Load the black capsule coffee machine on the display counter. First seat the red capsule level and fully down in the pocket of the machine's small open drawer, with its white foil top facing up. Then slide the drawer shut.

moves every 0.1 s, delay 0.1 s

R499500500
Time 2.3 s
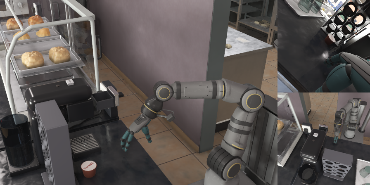C529 R497691493500600500410500456080t513490603i518589604m503590605e597653511

R497499499498502501500t500506501i500494501m500494500
R494497496496506502500t500511501i500489501m500488500
R491495494493511503500t500507502i500496501m500496500
R488494491490515504500t500518501i500490501m500494500
R486493490488518505500t500503500i500497500
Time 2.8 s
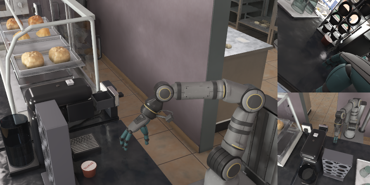C529 R495690491497600495407495464070t513498605i518581606m503582605e597653510

R485493489487519506500t500507500i500495500
R485493490487519506500t501518498i500487499m500491499
R486493490488519506500t500498500i500501500m500499500
R487493490488519506500t500491499i500506499m500502500
R487494490488519506500i500508499
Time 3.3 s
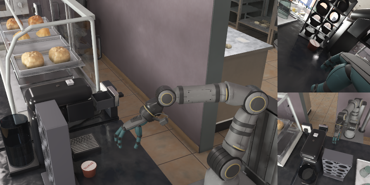C529 R489687486485597478402484494050t513511606i518572606m503575605e599653507

R487494490487519506500
R487495491487519506500
R488495491487519506500
R488496491487519506500
R489496491487519506500
